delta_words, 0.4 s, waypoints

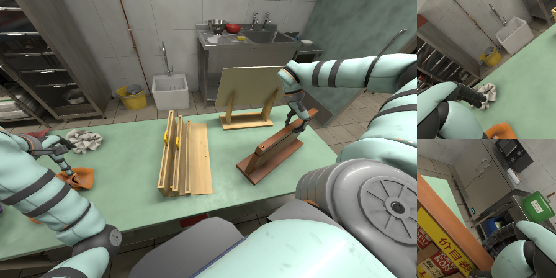R 355 393 400, -4 100 -2, 60 1 -80, 21, tips 13 23 104, 20 56 105, 5 56 105. L -391 366 216, 0 100 0, 48 0 -88, 81, tips 13 10 103, 18 -89 104, 3 -90 105. Base. Head -29 46. Camera 605, 3 77 64, 100 -4 0

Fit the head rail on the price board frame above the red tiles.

R down 7 tipaway 0 close 15t502518495i499492498m500492497 L right 0 B500500500
